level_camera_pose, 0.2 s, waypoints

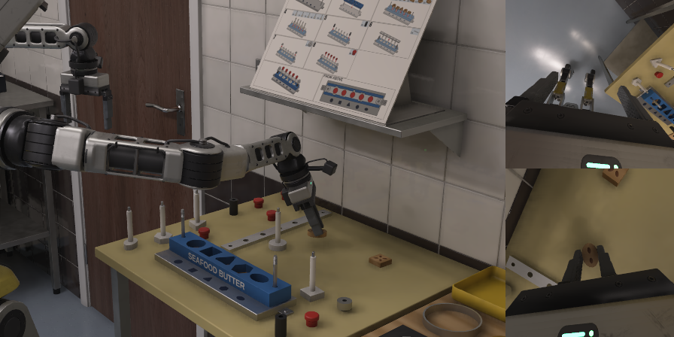R 153 710 1667, 39 92 -3, -11 1 -99, 28. L -405 509 1856, 0 100 0, 91 0 -42, 110. Base. Camera 757, 0 32 95, 100 0 0
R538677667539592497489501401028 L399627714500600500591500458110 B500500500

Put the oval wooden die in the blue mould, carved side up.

R533675655538592492476502403000
